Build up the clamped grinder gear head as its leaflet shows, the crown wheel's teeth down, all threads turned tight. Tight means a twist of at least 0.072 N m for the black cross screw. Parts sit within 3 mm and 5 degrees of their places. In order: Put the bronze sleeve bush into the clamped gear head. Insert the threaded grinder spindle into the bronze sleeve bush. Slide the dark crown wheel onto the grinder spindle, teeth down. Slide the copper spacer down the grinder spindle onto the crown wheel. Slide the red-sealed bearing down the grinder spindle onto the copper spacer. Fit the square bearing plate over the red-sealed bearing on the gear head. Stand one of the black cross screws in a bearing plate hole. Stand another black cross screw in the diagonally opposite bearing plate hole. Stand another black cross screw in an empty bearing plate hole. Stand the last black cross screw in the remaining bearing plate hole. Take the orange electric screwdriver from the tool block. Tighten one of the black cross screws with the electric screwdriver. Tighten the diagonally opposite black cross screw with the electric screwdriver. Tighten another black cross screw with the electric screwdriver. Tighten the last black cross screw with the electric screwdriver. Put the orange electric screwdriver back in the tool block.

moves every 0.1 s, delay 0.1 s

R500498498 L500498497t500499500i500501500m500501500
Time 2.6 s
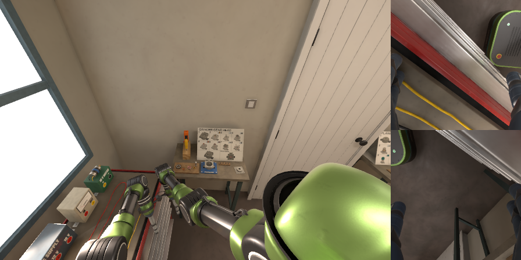C535 R463726373500600500443500582126t500425646i512574647m488574647e499639320 L438715345500600500557500418126t500575645i512426647m488426647e438629278 E465535

R499499501503500502500 L499496501503501500500t500491500i500509500m500509500
R497499506507501504500 L498492507508502501500t500488500i500512500m500512500
R497499512512501508500 L497488514513504501500t500489500i500511500m500511500
R497498517516502511500 L496484519518506502500t500489500i500511500m500511500
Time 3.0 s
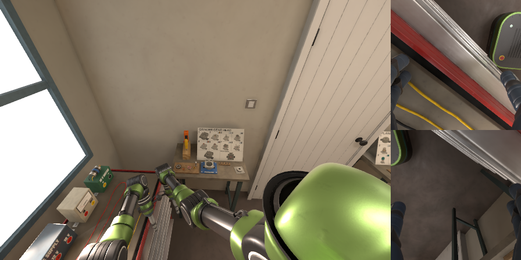C535 R462726374497600504444495582126t500425646i512574647m488574647e500641319 L438713346500600505556504417112t500565646i512436647m488436647e438631276 E465535

R503492517519502513500 L496481521521508502500t500489500i500511500m500511500
R512485513520504513500 L495479519521510502500t500489500i500511500m500511500
R525476507520505513500 L495477516520513503500t500489500i500511500m500511500
R537469500520507512500 L495475512519515503500t500489500i500511500m500511500
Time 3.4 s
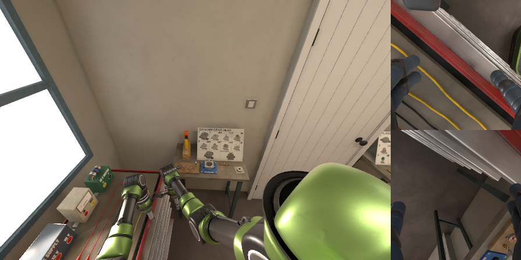C535 R465722381482594528450467580126t500425646i512574647m488574647e512653306 L436706355500595530546527415083t500551646i512450647m488451647e439641267 E465535

R547463495519508511500 L496475507518516504500t500489500i500511500m500511500
R553460491518510509500 L496477504516517504500t500489500i500511500m500511500
R556460489516511508500 L496479501515518505500t500489500i500512500m500512500
R557461487515511506500 L496480499514519506500t500488500i500512500m500512500
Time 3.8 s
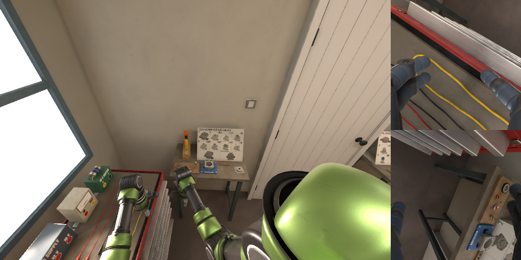C535 R478711380476585547461448576126t500425646i512574647m488574647e522661293 L435699358503589546530543415060t500539646i512462647m488462647e439645262 E465535

R557463487513512505500 L496482496513519506500t500488500i500512500m500512500
R558463486512512504500 L496483493512519507500t500487500i500513500m500513500
R558465486510513504500 L496486491511520508500t500487500i500513500m500513500
R559466485510513503500 L497487489510520509500t500487500i500513500m500513500
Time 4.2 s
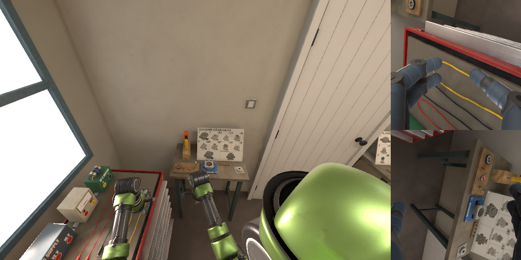C535 R500697376479574563477433571126t500425646i512574647m488574647e534666274 L434692357509580559504559419027t500522646i512478647m488478647e439651254 E465535

R559467485509514502500 L497489487510520509500t500494498i500505498m500505498
R559468485509515501500 L497489487509520509500t500483493i500514495m500514495
R555471486507515501500 L496491485508520510500t500494498i500505499m500505499
R547475488506513500500 L495492484507520511500t500485494i500512496m500512496
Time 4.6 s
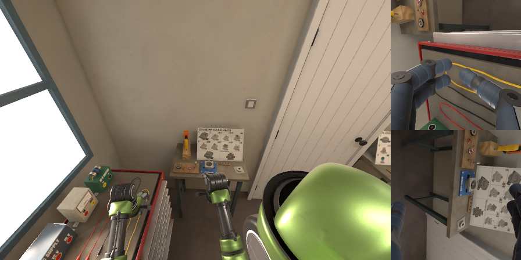C535 R520686372488567573490426566126t500425646i512574647m488574647e537666263 L433689354515575564479566428000t500507642i512491644m488491644e439655247 E465535

R534483491504510500500 L495493483507520512500t500506503i500497502m500497502
L495495481506520512500t500496499i500504499m500504499
R507496497 L495498478504520512500t500509504i500495503m500495503
L494500475503520513500i500496502m500496502
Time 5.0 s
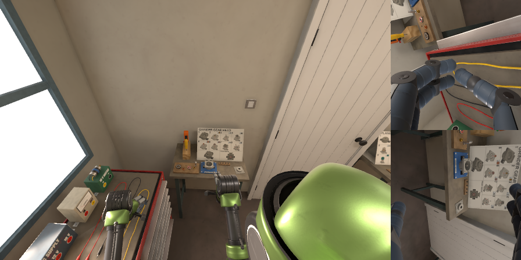C535 R529682370494565576496424565126t500425646i512574647m488574647e537666260 L431687349520573565457567439000t500506643i512493644m488493645e440658242 E465535

L493502473501520513500
L493504471500520514500
L492504469499519514500
L491504467498519514500
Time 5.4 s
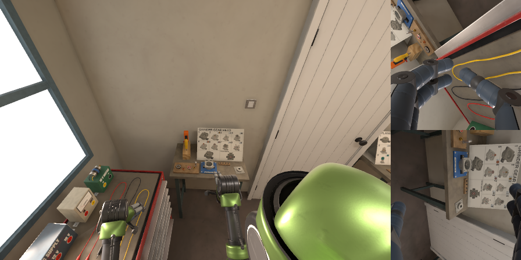C535 R529681370495565576496424564126t500425646i512574647m488574647e537666260 L429688340524575561434559453008t500513645i512488646m488488647e441661234 E465535

L490505465496519514500
L490506463494518514500
L489507461493518514500
L489508460492518514500
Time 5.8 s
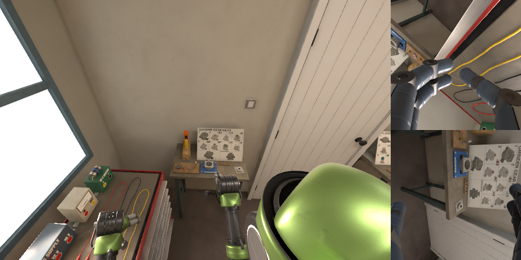C535 R529681370495565576496424564126t500425646i512574647m488574647e537666260 L426690329523582552417545467008t500513645i512488647m488488647e442664226 E465535

L488509459491518514500
L487511457489517514500
L486511456488516513500
L485511455488516513500
